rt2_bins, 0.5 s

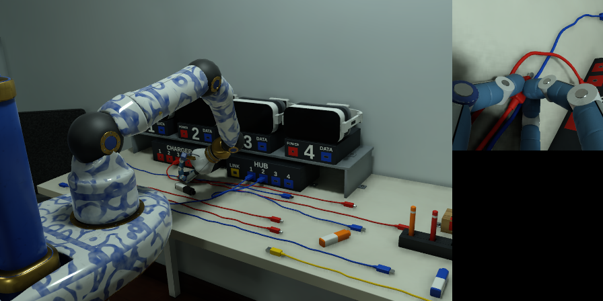R 574 247 18, -10 81 -57, 82 39 42, 2, tips 0 -12 145, 3 1 141, -9 9 145. Base. Camera -520 -771 612, 75 57 -33, 58 -81 -6

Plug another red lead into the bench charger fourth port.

0 130 133 132 128 129 121 255 128 128 128 129 128 128 128 128 128 128 128 128
